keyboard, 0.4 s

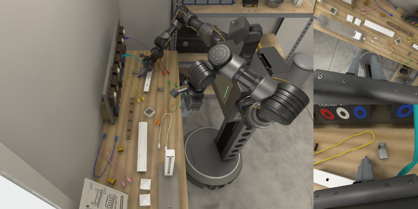R -127 1270 1219, -61 77 -19, -29 0 96, 0. L 108 767 525, -20 98 -4, -16 0 99, 26. Base. Camera 2101, 0 81 59, 100 0 0

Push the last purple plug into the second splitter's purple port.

R> a2 f8 s1
